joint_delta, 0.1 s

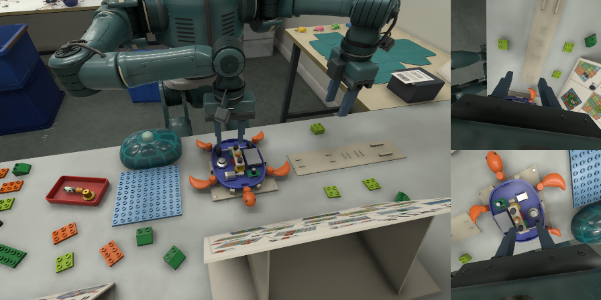R joints 87 19 -84 96 -93 95 -91, 440 -25 906, 1 1 -100, -22 -98 -1, 42. L joints 93 50 -80 100 94 -102 134, 464 244 969, -1 0 -100, 100 -10 -1, 53. Torso joints 325. Base. Camera 874 -155 1316, -68 19 -71, 28 96 -2

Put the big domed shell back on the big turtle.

R497545505556505506602500 B500500500
